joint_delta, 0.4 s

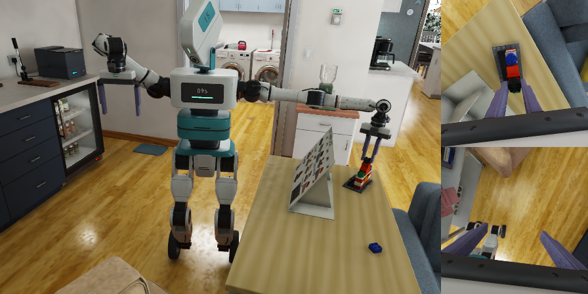R joints -21 135 40 97 -48 94 -147, 406 -303 393, 0 0 -100, 0 -100 0, 128. L joints 39 85 -19 19 -101 95 -107, 214 808 147, 14 -11 -98, 63 78 0, 30. Torso joints 348. Base. Camera 1628 164 812, -91 -4 -41, -6 100 3

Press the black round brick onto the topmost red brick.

R500500500501500499500500 L548492489487460509494516 B500500500
